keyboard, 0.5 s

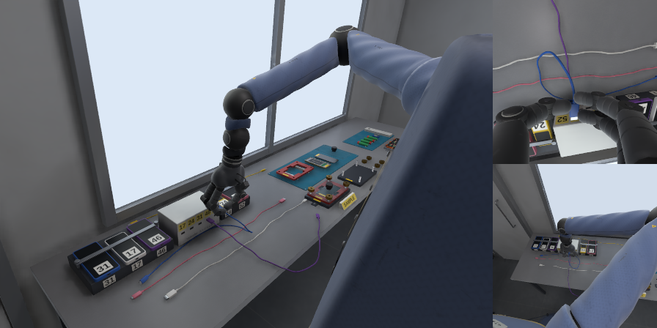R -57 589 857, -16 99 3, -79 -10 -61, 6, tips 0 -17 159, 15 7 161, -15 15 160. Base. Camera 707, 2 44 90, 100 -4 0

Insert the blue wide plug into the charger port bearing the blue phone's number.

> a33 f64 s13 q6 x6
